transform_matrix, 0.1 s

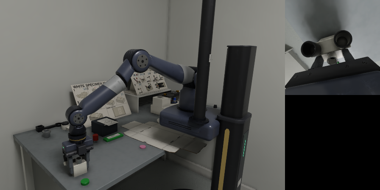R 234 598 789, 0 0 -100, -14 -99 0, 56. Base. Camera -442 964 1265, 65 -72 -22, -74 -67 2
matrix: 0.990 -0.142 0.002 0.234 -0.142 -0.990 0.000 0.598 0.002 0.000 -1.000 0.789; gripper: 0.056
base: 0.000 0.000 0.000

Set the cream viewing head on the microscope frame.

matrix: 0.992 -0.124 0.001 0.235 -0.124 -0.992 -0.002 0.594 0.001 0.002 -1.000 0.803; gripper: 0.046
